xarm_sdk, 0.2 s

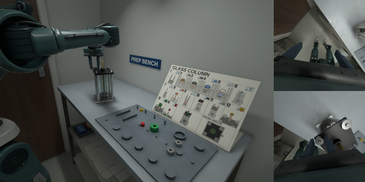R 524 -182 219, 0 0 -100, 25 -97 0, 35. L 393 137 338, 0 0 -100, 0 -100 0, 110. Base. Camera -299 -676 412, 91 22 -36, 25 -97 3
right.set_servo_cartesian([523.6, -182.4, 218.9, -180.0, 0.1, 14.2])
right.set_gripper_position(271)
left.set_servo_cartesian([393.2, 137.3, 338.3, -180.0, 0.0, 0.1])
left.set_gripper_position(850)
base.move(0.0, 0.0, 0.0)

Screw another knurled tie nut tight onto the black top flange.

right.set_servo_cartesian([523.5, -182.4, 219.2, -180.0, 0.1, 14.6])
left.set_servo_cartesian([393.1, 137.4, 338.4, -180.0, 0.0, 0.1])
